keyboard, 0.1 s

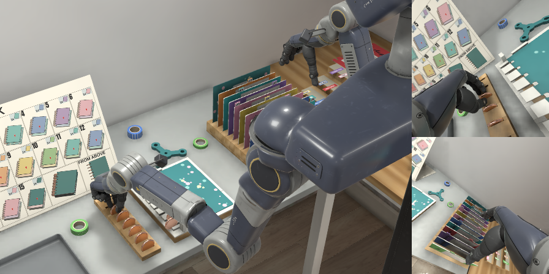R 267 922 1446, 0 100 0, -59 0 81, 96, tips 15 -12 123, 21 106 124, 4 106 125, -13 107 122, -28 104 102. L -194 1207 1234, 0 100 0, 59 0 -81, 12, tips 15 -33 125, 24 -60 125, 7 -61 126, -10 -40 66, -21 -39 59. Base. Camera 2049, 2 62 78, 100 -3 0

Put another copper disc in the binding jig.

-
